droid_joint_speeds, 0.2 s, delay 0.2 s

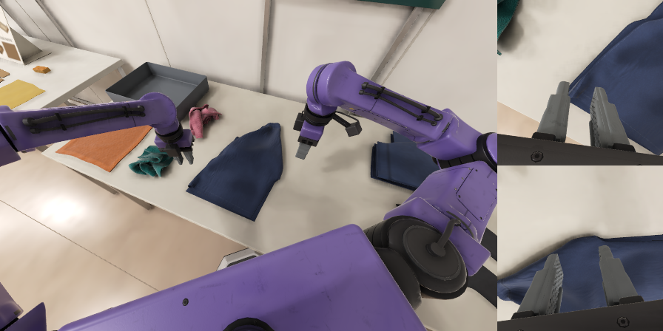R joints 88 77 109 130 -33 -130 51, 376 -276 1006, 0 0 -100, -77 64 0, 42. L joints 124 23 52 98 -37 -79 -115, 496 89 938, 0 0 -100, -26 -97 0, 25. Torso joints 712. Base. Head -17 57. Camera 117 -21 1414, 52 -16 -84, -29 -96 0

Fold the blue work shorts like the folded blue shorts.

[-0.12, -0.36, -0.08, 0.06, -0.26, 0.16, 0.28, 0.66, 0.06, -0.12, -0.08, 0.03, 0.04, 0.13, 0.48, 0.78, 0.004, 0.000, 0.000, 0.00, 0.00, 0.00]
